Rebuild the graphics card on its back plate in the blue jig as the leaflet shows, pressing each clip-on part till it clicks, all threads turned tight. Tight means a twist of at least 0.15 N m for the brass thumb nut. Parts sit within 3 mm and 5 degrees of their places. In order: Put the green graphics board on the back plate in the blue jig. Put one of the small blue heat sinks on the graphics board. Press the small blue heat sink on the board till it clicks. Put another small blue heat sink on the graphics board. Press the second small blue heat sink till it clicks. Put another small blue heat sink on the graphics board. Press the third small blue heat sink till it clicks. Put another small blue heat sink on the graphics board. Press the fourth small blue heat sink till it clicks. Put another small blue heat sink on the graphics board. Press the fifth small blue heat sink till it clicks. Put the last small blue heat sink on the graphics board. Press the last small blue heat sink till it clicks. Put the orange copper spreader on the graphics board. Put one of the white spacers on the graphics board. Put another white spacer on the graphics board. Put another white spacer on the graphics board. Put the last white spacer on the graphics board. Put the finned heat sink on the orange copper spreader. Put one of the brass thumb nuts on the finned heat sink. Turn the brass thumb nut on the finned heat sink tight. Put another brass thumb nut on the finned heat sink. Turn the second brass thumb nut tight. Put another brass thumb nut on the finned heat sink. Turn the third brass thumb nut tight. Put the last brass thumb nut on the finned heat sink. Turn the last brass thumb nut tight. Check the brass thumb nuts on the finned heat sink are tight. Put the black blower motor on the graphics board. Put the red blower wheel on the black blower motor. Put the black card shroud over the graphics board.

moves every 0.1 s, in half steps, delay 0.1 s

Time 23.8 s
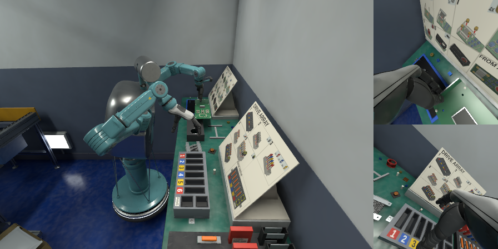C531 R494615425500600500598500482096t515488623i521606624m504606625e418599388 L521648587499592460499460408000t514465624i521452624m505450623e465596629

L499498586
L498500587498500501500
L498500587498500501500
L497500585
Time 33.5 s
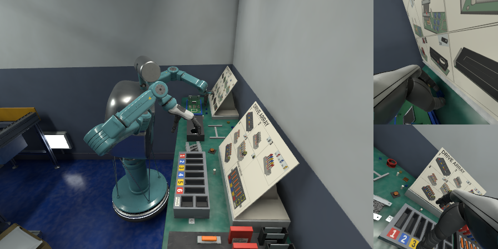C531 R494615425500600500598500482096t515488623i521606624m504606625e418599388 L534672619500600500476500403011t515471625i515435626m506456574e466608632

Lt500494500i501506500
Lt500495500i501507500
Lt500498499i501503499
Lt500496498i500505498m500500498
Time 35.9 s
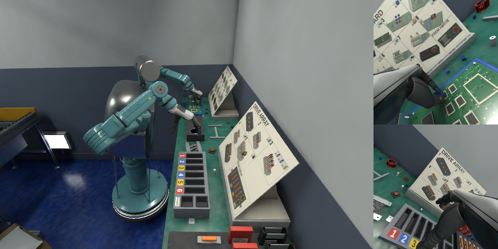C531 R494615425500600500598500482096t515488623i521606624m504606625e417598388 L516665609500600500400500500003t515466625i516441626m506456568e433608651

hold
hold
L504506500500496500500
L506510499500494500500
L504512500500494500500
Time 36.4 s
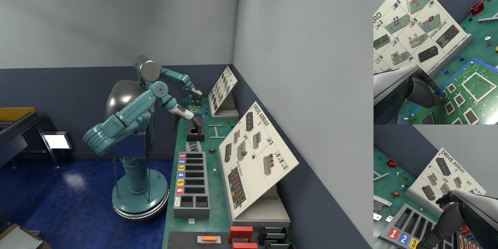C531 R494615425500600500598500482096t515488623i521606624m504606625e417598388 L516665609500600500400500501002t515466625i516441626m506456568e432609651

L503512501
L500508500
hold
Lt502494498
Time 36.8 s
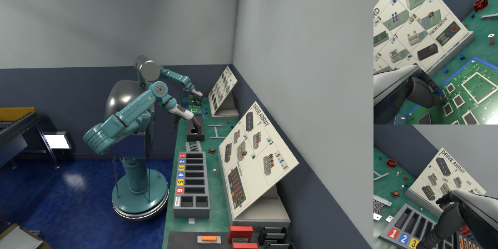C531 R494615425500600500598500482096t515488623i521606624m504606625e417598388 L517667609500600500400500499003t515466625i516441626m506456568e433609651

hold
hold
Lt501497499i500503499
Lt499500500i500499500
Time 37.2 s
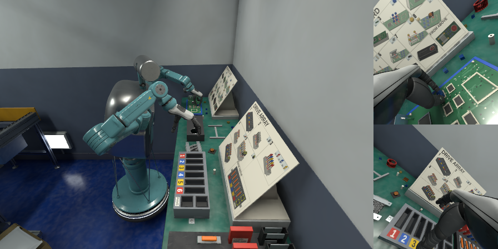C531 R494615425500600500598500482096t515488623i521606624m504606625e417598388 L517667609500600500400500499003t516466625i516441626m506456568e433609651

Lt499501500
Lt500501500i500498500
Lt500502500i500498500
Lt500503500i499497500
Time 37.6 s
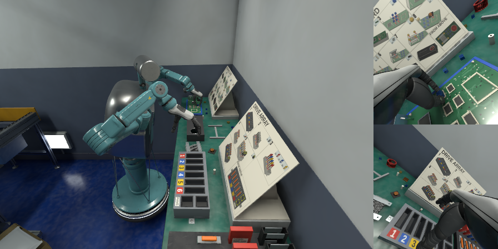C531 R494615425500600500598500482096t515488623i521606624m504606625e417598388 L517667609500600500400500499005t515468625i516440626m506456568e433609651

Lt500505500i499494500m500500502
Lt500503499i499496499m500501503
Lt500501499m500501504
Li500500499m500501503
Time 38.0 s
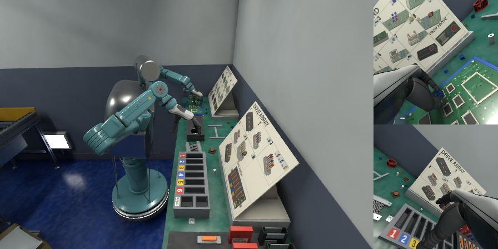C531 R494615425500600500598500482096t515488623i521606624m504606625e417598388 L517667609500600500400500499011t515472624i515435625m506457571e433609651

Lt500499500m500500502
Lm500499502
L500490500
L500476500
L491474500
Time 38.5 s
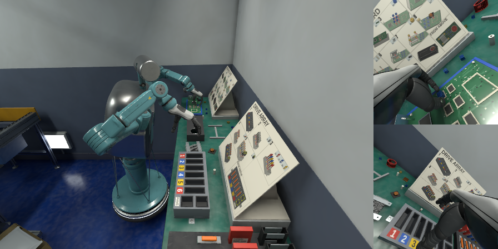C531 R494615425500600500598500482096t515488623i521606624m504606625e417598388 L517666609500600500400500499010t515471624i515435625m507456574e433609651

L474488502
L471500504
L483504502
L496510500
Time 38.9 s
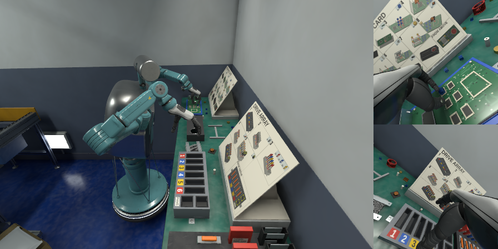C531 R494615425500600500598500482096t515488623i521606624m504606625e417598388 L513664609500600500400500499010t515471624i515435625m507456574e429609652

L500518500
L498524501
L496534500
L494538501i499499501
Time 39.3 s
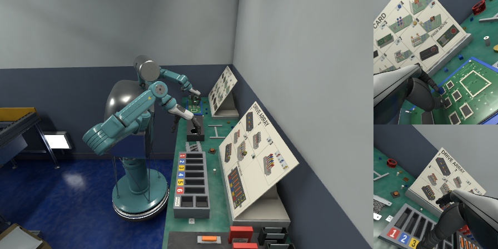C531 R494615425500600500598500482096t515488623i521606624m504606625e417598388 L513665609502600500400502499009t515471624i515437624m507456574e429610652

Li499497502
hold
Li499495503
hold
L491532500t500501500i499493503
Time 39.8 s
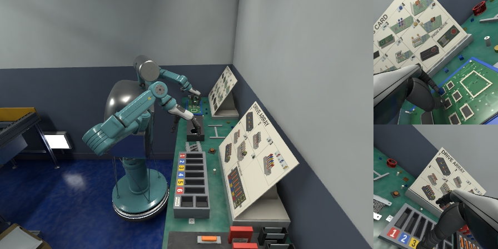C531 R494615425500600500598500482096t515488623i521606624m504606625e417598388 L513665609504600500400504499009t515471624i516439625m507456574e428611652

L494516501i499492502
L496496500i499491502
L500480500499498507500
L504466498499492503500
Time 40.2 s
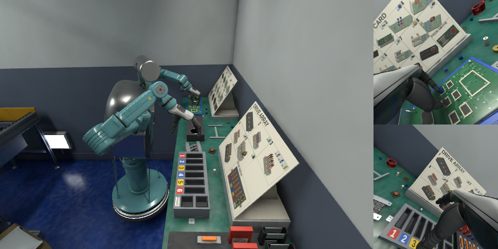C531 R494615425500600500598500482096t515488623i521606624m504606625e417598388 L513663609500600500400500498013t515472624i515431627m507456574e429610652

L512466494500476500500i500502499e527472491
L521476489501458502500i500504498
L530488484501442502500
L533496481500432500500i500502499
